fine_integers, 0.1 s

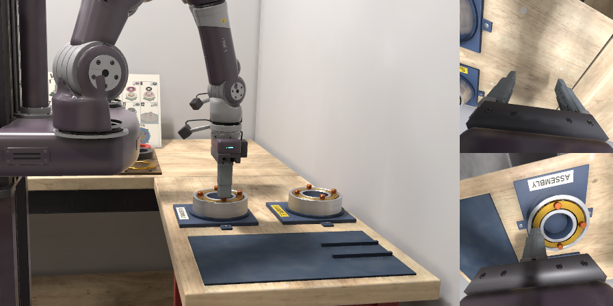R 336 -38 73, 1 0 -100, 0 100 0, 0. L 385 245 107, 1 0 -100, -19 98 0, 81. Base. Camera 108 -1194 390, 20 96 -19, 98 -19 4
33552,-3828,7254,66,31294,62,0,38517,24507,10689,-3034,31181,-60,8061,0,0,0

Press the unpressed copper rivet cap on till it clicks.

33438,-3837,6117,59,31331,69,0,38553,24515,10682,-3034,31191,-63,8061,-10,9,1
